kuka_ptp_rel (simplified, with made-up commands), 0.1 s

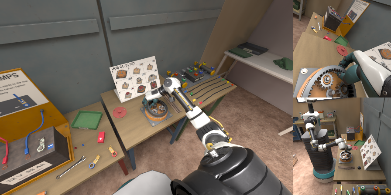R joints 19 43 96 83 -82 -52, 480 -326 70, 5 17 -98, 49 86 17, 8, tips 15 35 124, 24 58 125, 7 58 126, -10 43 55, -22 42 50. Torso joints 292. Base. Camera 100 -49 648, 57 -39 -72, -53 -85 4

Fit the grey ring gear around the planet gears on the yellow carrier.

PTP_REL {A1 0.51, A2 -1.25, A3 -0.28, A4 -2.14, A5 -1.26, A6 0.29}
GRIP(0.0)
